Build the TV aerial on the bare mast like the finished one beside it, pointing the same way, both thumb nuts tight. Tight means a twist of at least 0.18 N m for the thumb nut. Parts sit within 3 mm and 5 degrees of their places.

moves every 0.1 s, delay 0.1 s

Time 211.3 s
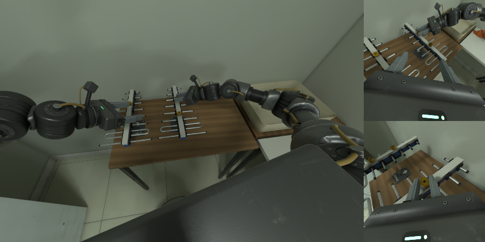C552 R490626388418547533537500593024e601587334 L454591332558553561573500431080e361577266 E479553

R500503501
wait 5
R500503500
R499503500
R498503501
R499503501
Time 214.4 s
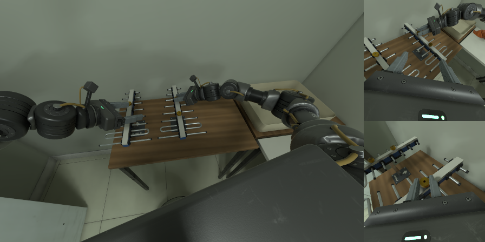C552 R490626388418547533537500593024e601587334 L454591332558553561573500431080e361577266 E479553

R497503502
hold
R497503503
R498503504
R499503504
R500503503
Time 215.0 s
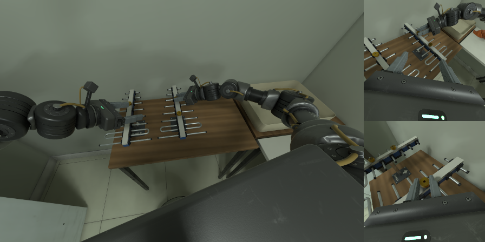C552 R490626388418547532537500593024e600587334 L454591332558553562573500431080e361577266 E479553

R500503502500500500500
R501503500500499500500
R501503499
R501503498500499499500
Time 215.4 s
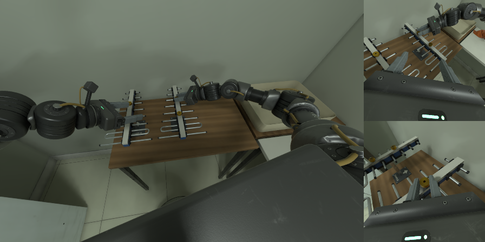C552 R490626388417546532536500593024e601587334 L454591332559553561573500431080e361577266 E479553

hold
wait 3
R502504498
R503503497
hold
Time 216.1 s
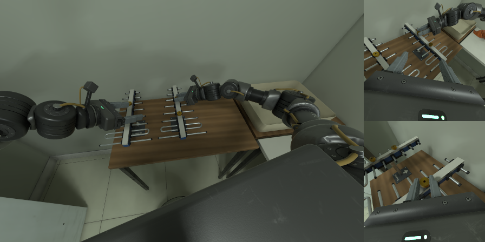C552 R490626387417546532536500593024e601587333 L454591332559553561573500431080e362577266 E479553

R504504496
R504504495
R501499499500500500500
hold
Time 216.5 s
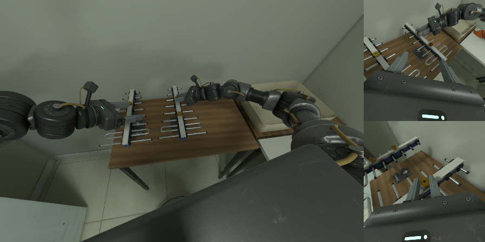C552 R491626387417546532536500593024e602587333 L454591332559553561573500431080e362577265 E479553

hold
hold
hold
R501499499500500500516
hold
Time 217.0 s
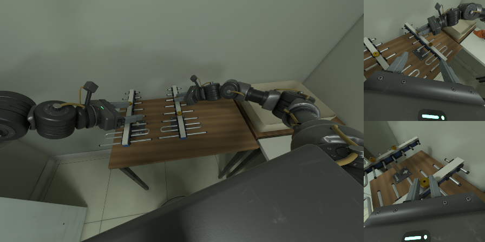C552 R490626387417546532536500593024e602587333 L454591332559553561573500431080e362577265 E479553

hold
R501500500
R500500500
hold
hold
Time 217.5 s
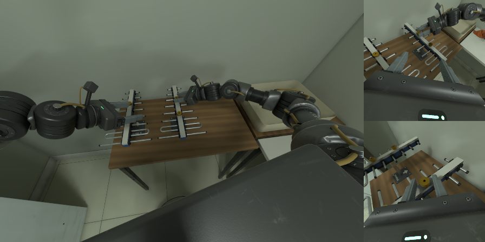C552 R490626387417546532536500593040e602587333 L454591332559553561573500431080e361577266 E479553

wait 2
R499497500498497496500
R498494499497495491500
R496492500496492487500
R496495499496491485500
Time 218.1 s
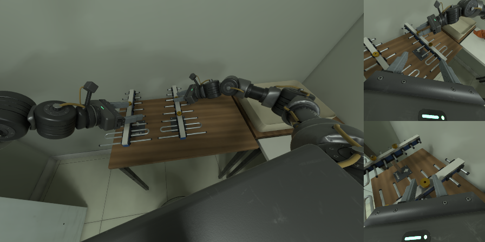C552 R490624387419551528532500595040e600584335 L454591332558553561573500431080e361577266 E479553

R496496499496491484500
R498498499496491483500
R499499499496490483500
R500500499497490483500
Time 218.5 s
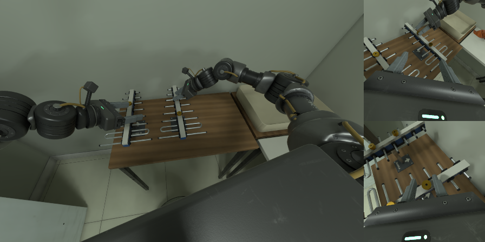C552 R489623387429569515520499598040e590574343 L454591332558553561573500431080e361577266 E479553

R501501499498491483500
R501501499498491483500
R502502499499491482500
R502502499500490483500e462472510
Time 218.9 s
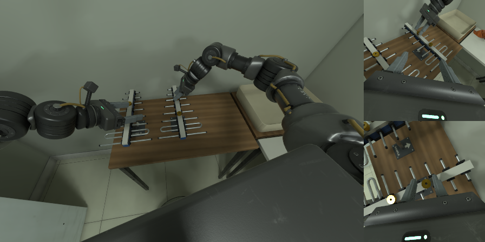C552 R489623387446584504507500600040e577564350 L454591332558553561573500431080e361577266 E479553

R503502499500490483500
R503501499501491483500e462469505
R503502499501491482500
R504501501502491483500e458470499
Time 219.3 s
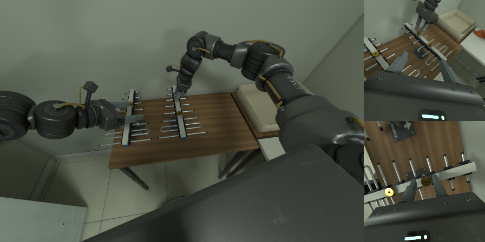C552 R490624386467594498493500600040e562552352 L454591332558553561573500431080e361576266 E479553

R503502501502491483500e457475497
R502503501503491484500e459479495
R501507501503492486500
R501507502503494489500e471490494
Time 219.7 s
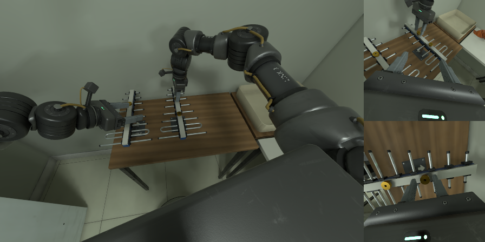C552 R491626387490599498481500598040e545543352 L454591332558553561573500431080e361577266 E479553

R501507501
hold
R500500499500500500500
R501500499
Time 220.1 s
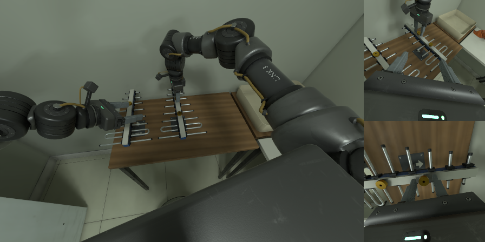C552 R492627387500600500475500597040e537540350 L454591332559553561573500431080e362577266 E479553

hold
hold
hold
R500500499500500500479e498495499
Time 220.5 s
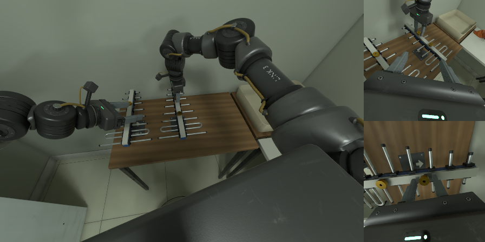C552 R492627387500600500475500597040e537540350 L454591332559553561573500431080e361577266 E479553

Re498495499
hold
hold
hold
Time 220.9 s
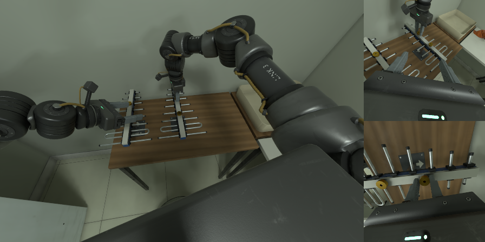C552 R491627387500600500475500597024e537539350 L454591332559553561573500431080e361577266 E479553

hold
R501500500500512500500
R501500500500534500500e502503501
R501500500500552500500e500499500
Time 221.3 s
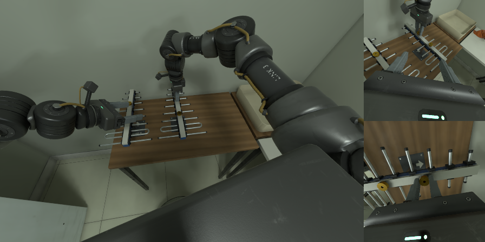C552 R491627387500600500487500599023e537539350 L454591332559553561573500431080e362577266 E479553

R501500500500558500500
R501500500500559500500e500501500
R501500500500559500500e500500500
R501500500500559499500e500499500
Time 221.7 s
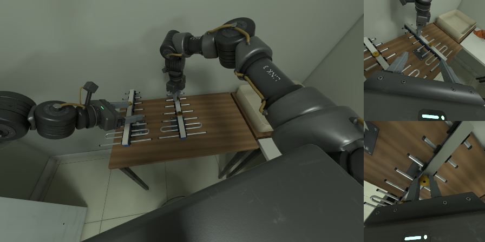C552 R492628387500600500562500578023e537540350 L454591332559553561573500431080e362577266 E479553

R501500500500560500500e500500500
R501500500500560500500e500499500
R501500500500560500500e500500500
R501500500500560499500e500501500
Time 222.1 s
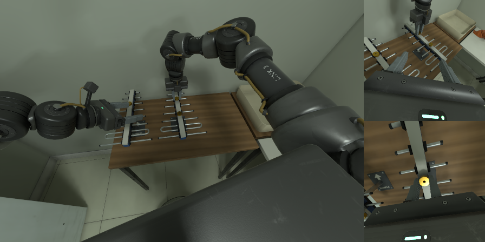C552 R492628387500600500600500507023e537540350 L454591332559553561573500431080e362577266 E479553

R501500500500559500500e500501500
R501500500500559500500e498497499
R501500500500560500500
R501500500500559500500e499501500
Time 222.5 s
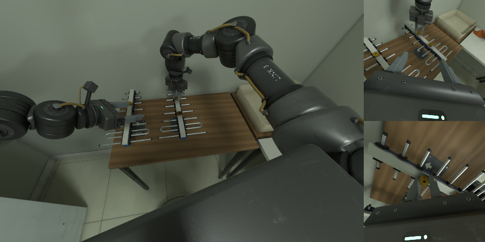C552 R492627387500600500573500431023e537539350 L454591332558553561573500431080e362576266 E479553

R501500500500560500500e500498500
R501500500500559500500e497496499
R501499500500559500500
R501499500500560500500e499501500
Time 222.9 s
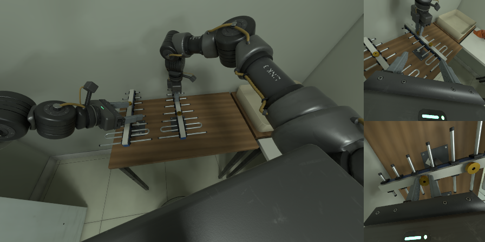C552 R492627387500600500498500400023e537539350 L454591332559553561573500431080e362577266 E479553

R501499500500559500500e500499500
R501499500500560500500e497498499
R501499500500559500500e500500500
R501499500500551500500
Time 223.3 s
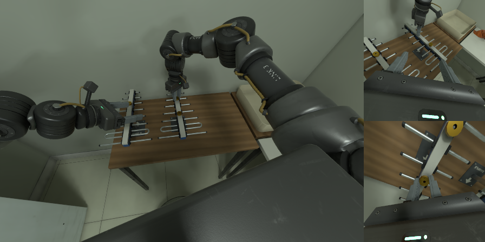C552 R492627387500600500425500434023e537539350 L454591332558553561573500431080e362576266 E479553

R501499500500536500500
R501499500500525500500
R501499500500520500500e500501500
R501499500500519500500
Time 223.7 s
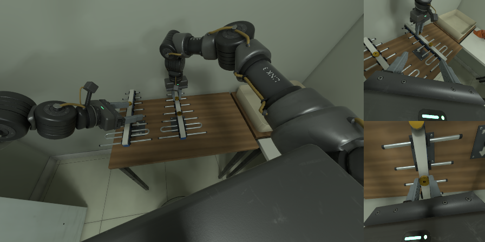C552 R492628387500600500402500478023e537542350 L454591332559553561573500431080e362577266 E479553

R501499500500519500500
R501499500500522500500
R501499500500526500500
R501499500500523500500
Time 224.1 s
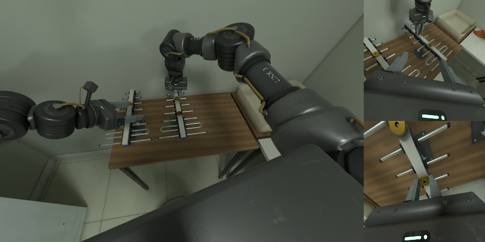C552 R492628387500600500400500507023e538543350 L454591332559553561573500431080e362577266 E479553

R501499500500513500500
hold
hold
R501499500500500500510
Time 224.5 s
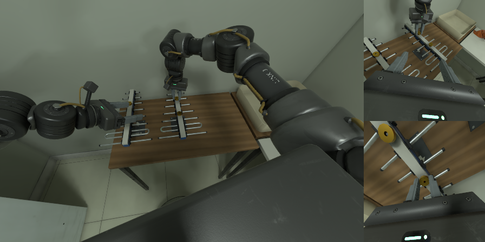C552 R492628387500600500403500524023e538544350 L454591332559553561573500431080e362577266 E479553

hold
hold
hold
R500500499500495500500
R499500499500476500500
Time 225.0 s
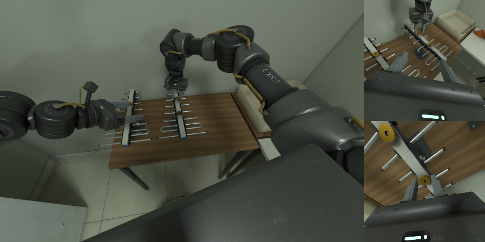C552 R492627387500600500403500524033e537544350 L454591332559553561573500431080e361577266 E479553

R499500500500456500500e499489499
R499499500500444500500
R500499499500441500500
R500500499500442500500
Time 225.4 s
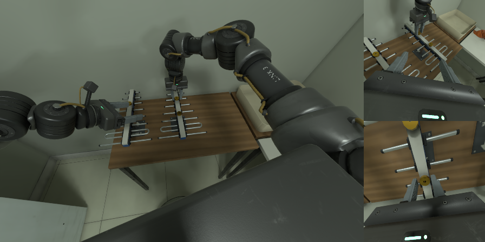C552 R492627387500600500404500474033e537541350 L454591332559553561573500431080e362577266 E479553

R501500500500442500500e498487498
R501500500500442500500
R500500500500441500500
R500500500500441500500e497493498
